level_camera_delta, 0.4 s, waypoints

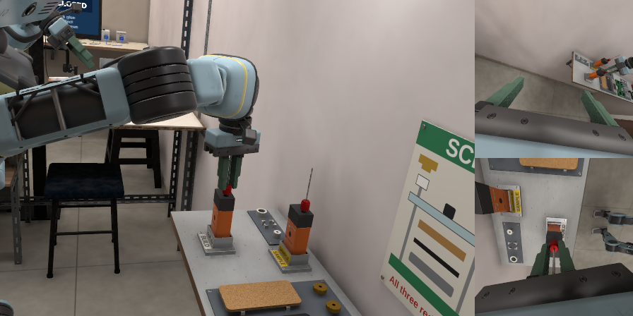R 27 394 916, 1 100 -2, -83 0 -56, 18. L -397 237 1314, 76 65 -6, 23 -35 -91, 110. Base. Camera 552, 4 34 94, 99 -12 0

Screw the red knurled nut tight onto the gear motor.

R500500500500500500524 B500500500
